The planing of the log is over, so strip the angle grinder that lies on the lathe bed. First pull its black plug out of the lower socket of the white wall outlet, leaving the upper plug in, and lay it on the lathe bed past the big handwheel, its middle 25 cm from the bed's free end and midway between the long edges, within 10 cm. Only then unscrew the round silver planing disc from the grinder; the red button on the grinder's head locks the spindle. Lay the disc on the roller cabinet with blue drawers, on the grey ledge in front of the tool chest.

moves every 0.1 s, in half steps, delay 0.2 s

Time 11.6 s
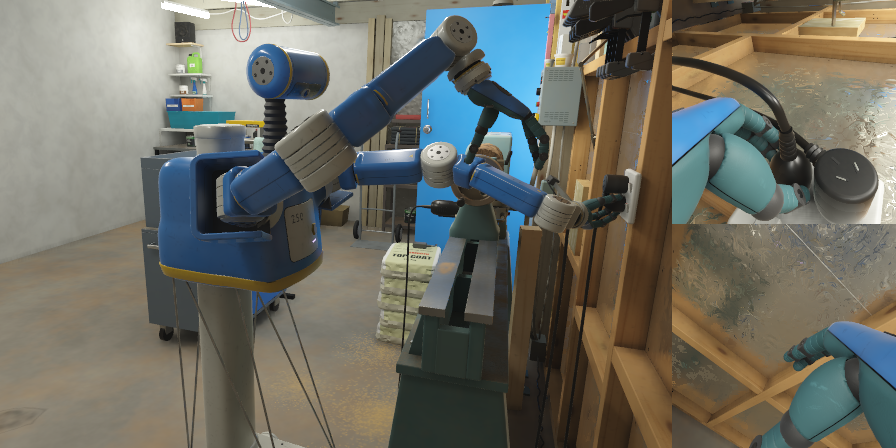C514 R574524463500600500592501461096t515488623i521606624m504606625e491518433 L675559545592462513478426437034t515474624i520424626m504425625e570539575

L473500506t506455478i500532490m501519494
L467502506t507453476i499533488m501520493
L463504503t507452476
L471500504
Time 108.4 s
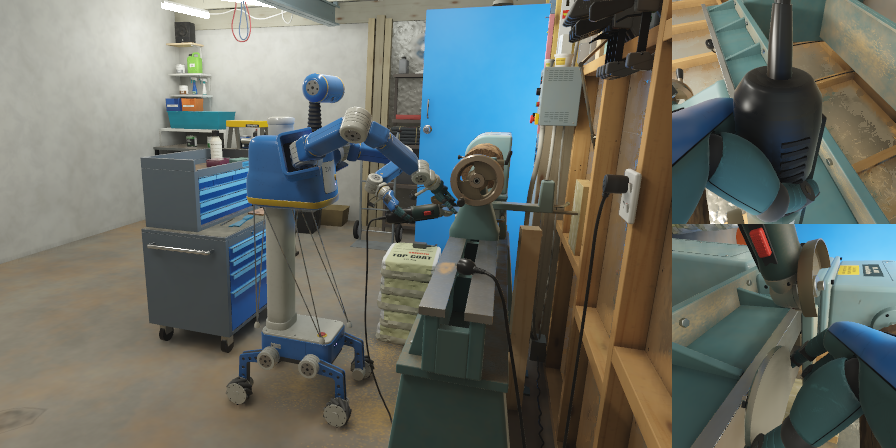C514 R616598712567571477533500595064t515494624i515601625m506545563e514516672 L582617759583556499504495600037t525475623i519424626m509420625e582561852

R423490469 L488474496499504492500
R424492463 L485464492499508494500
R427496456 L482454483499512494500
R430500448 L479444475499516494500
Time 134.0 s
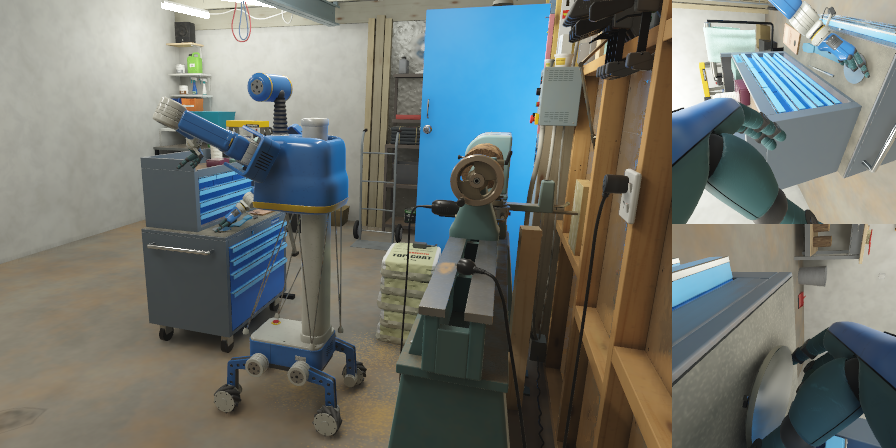C514 R348667894433571523468500405072t515488623i515606623m506543574e440568911 L329571813432571520467495406092t515507624i521400625m505399625e350510702

hold
hold
hold
hold
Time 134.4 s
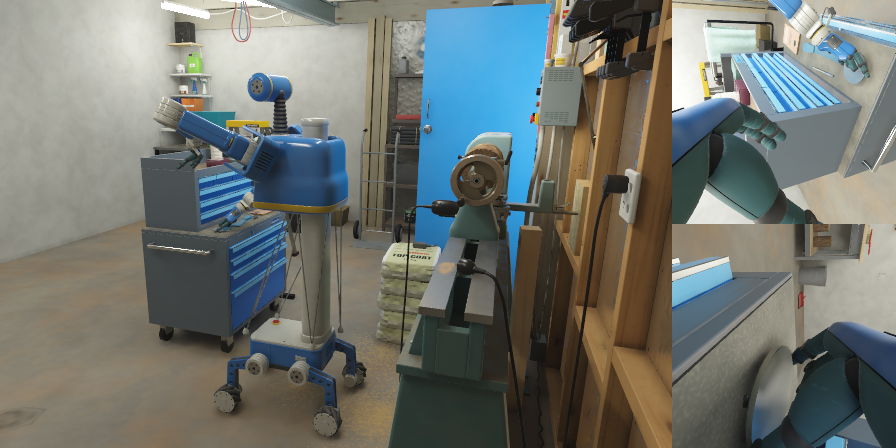C514 R348667894433571523468500405072t515488623i515606623m506543574e440568911 L329571813432571520467495406092t515507624i521400625m505399625e350510702

hold
R501496496
hold
hold
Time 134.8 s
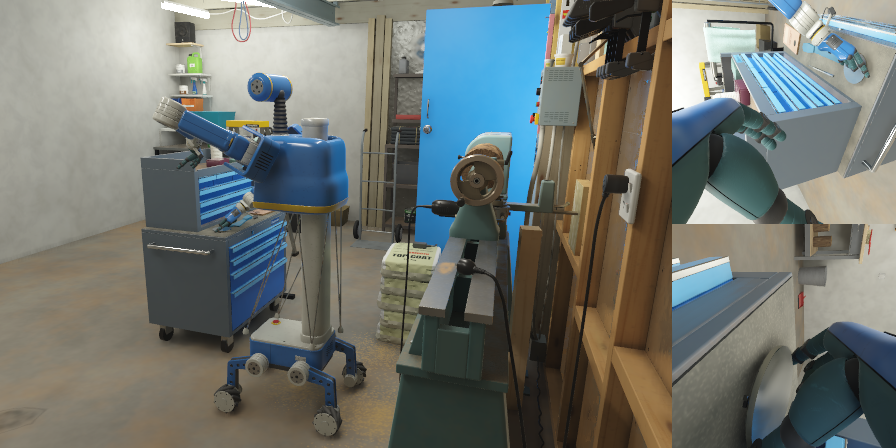C514 R348667894433571523468500405072t515488623i515606623m506543574e440568911 L329571813432571520467495406092t515507624i521400625m505399625e350510702

hold
hold
hold
R503492496
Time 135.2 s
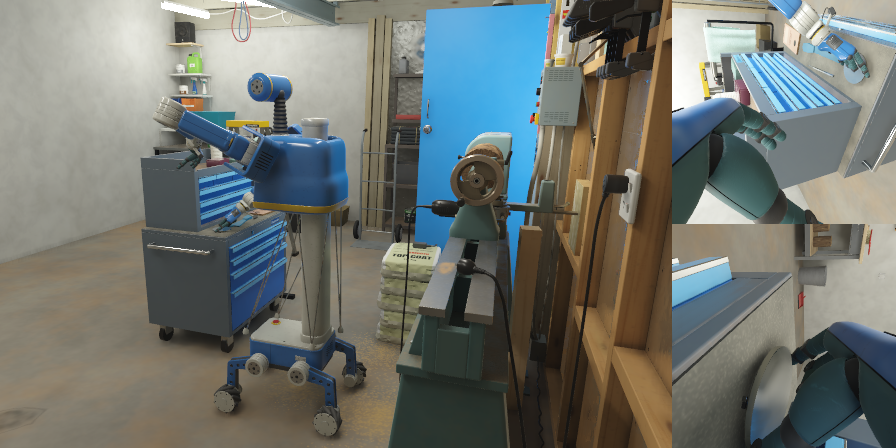C514 R348666894433571523468500405072t515488623i515606623m506543574e440568911 L329571813432571520467495406092t515507624i521400625m505399625e350510702

R506486497
R511478495
R515470494
R526464489
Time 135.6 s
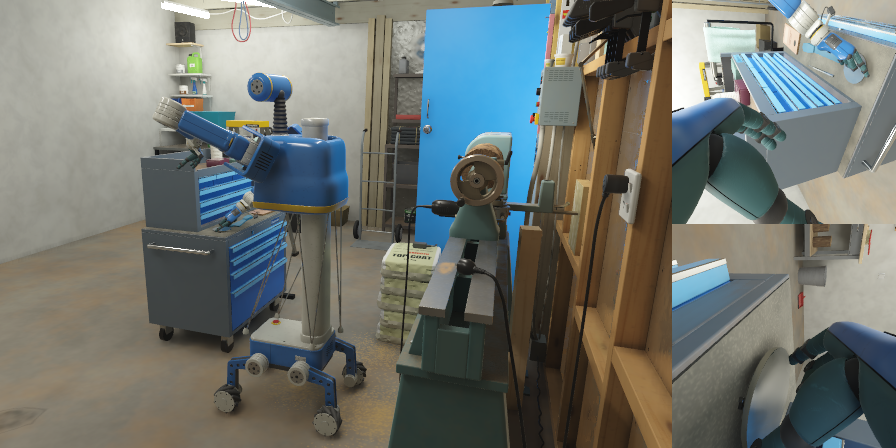C514 R349665893433571523468500405072t515488623i515606623m506543574e441567911 L329571813432571520467495406092t515507624i521400625m505399625e350510702

R540456485
R555450479
R570442475
R578440472
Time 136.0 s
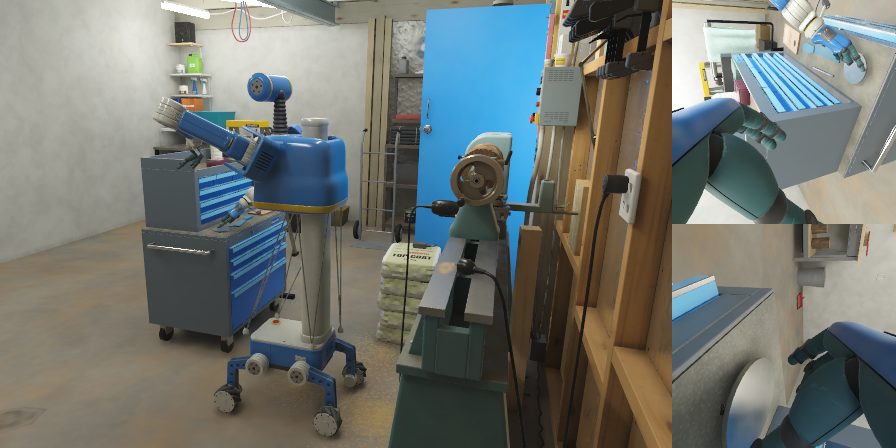C514 R357656890433571523468500405072t515488623i515606623m506543574e449561913 L329571813432571520467495406092t515507624i521400625m505399625e350510702

R585438471
R581440471
R575446472
R564454476
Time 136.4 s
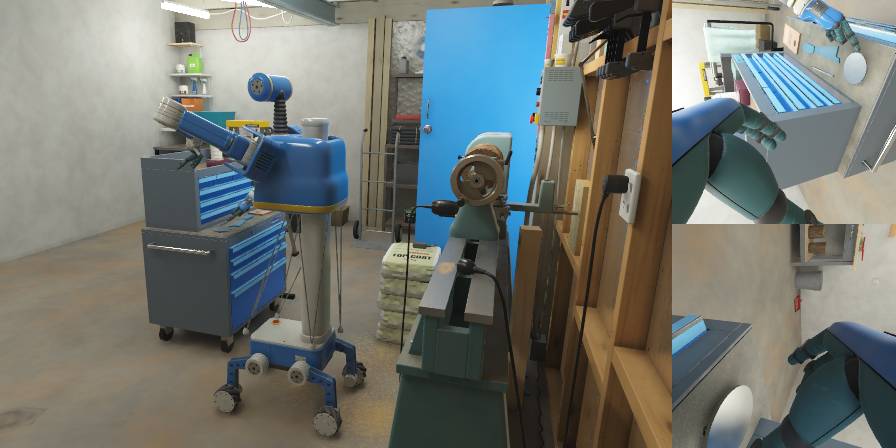C514 R371646886433571523468500405072t515488623i515606623m506543574e464550912 L329571813432571520467495406092t515507624i521400625m505399625e350510702

R547466482
R530478488
hold
R505494497
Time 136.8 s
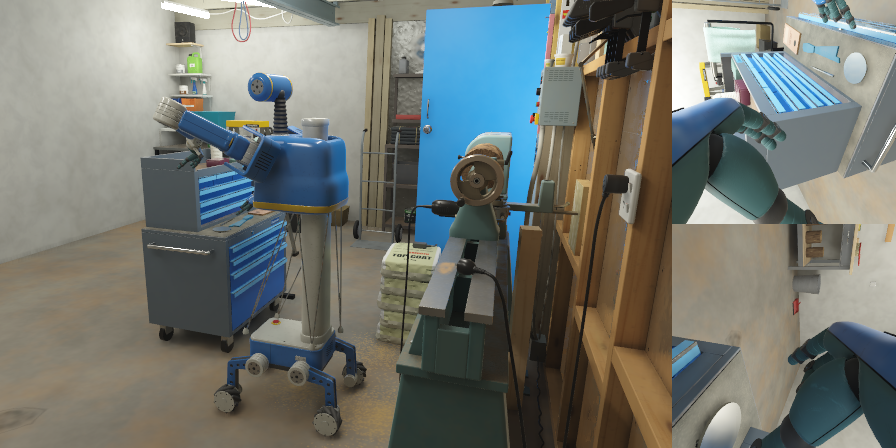C514 R381639883433571523468500405072t515488623i515606623m506543574e472542910 L329571813432571520467495406092t515507624i521400625m505399625e350510702

R500496498
hold
hold
hold
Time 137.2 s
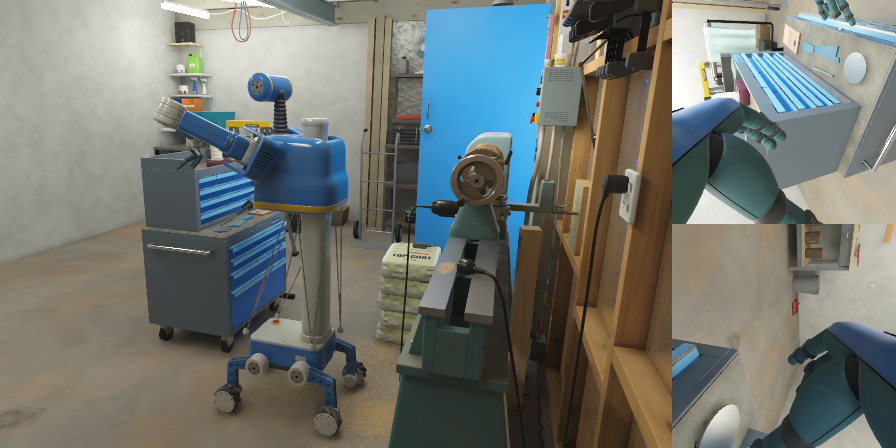C514 R381639882433571523468500405072t515488623i515606623m506543574e472542910 L329571813432571520467495406092t515507624i521400625m505399625e350510702

hold
R501500496
hold
hold
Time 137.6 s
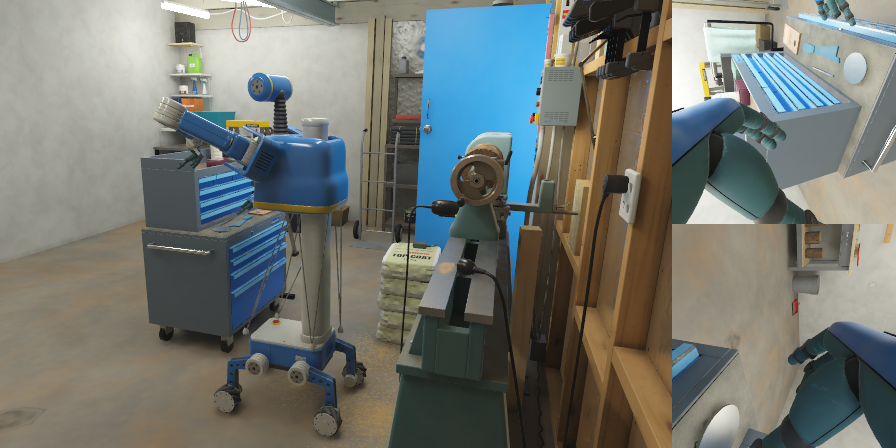C514 R381639882433571523468500405072t515488623i515606623m506543574e472542910 L329571813432571520467495406092t515507624i521400625m505399625e350510702

hold
hold
hold
hold
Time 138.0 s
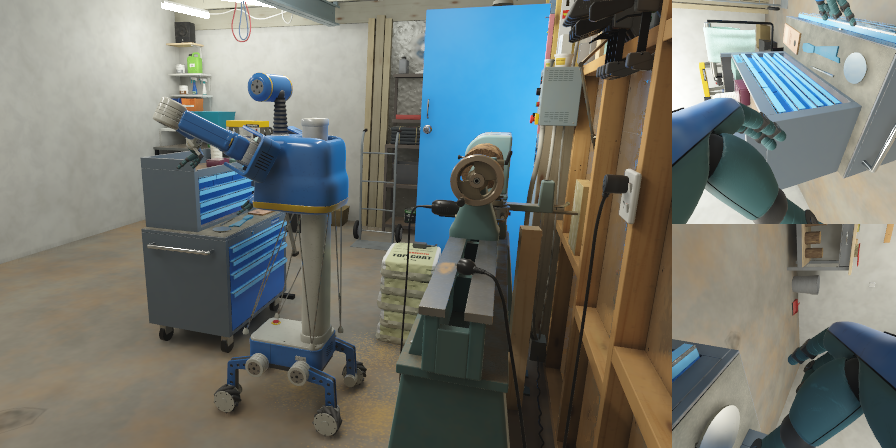C514 R381639882433571523468500405072t515488623i515606623m506543574e472542910 L329571813432571520467495406092t515507624i521400625m505399625e350510702

hold
hold
hold
hold
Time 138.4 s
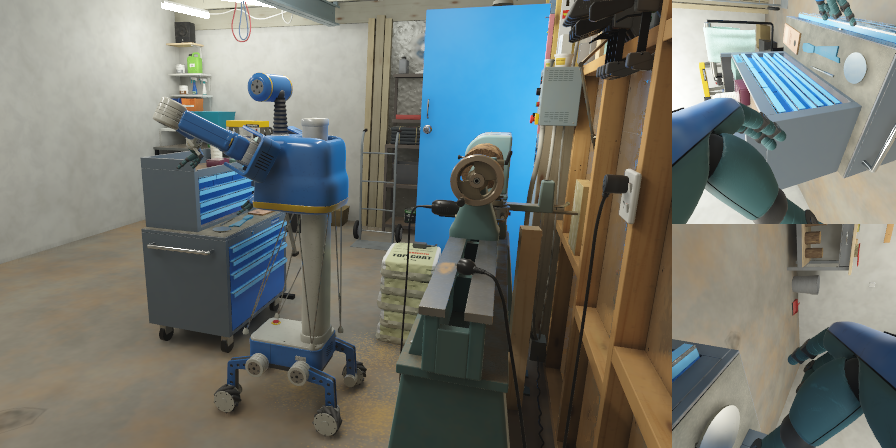C514 R381639882433571523468500405072t515488623i515606623m506543574e472542910 L329571813432571520467495406092t515507624i521400625m505399625e350510702

hold
hold
hold
hold
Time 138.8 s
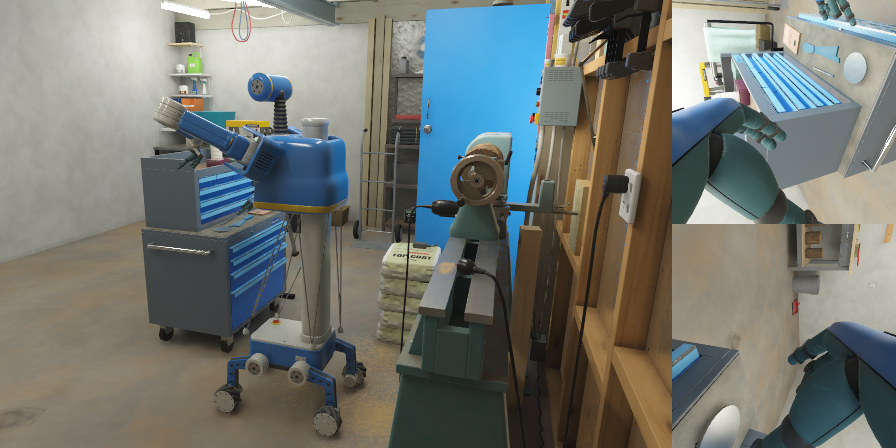C514 R381639882433571523468500405072t515488623i515606623m506543574e472542910 L329571813432571520467495406092t515507624i521400625m505399625e350510702

hold
hold
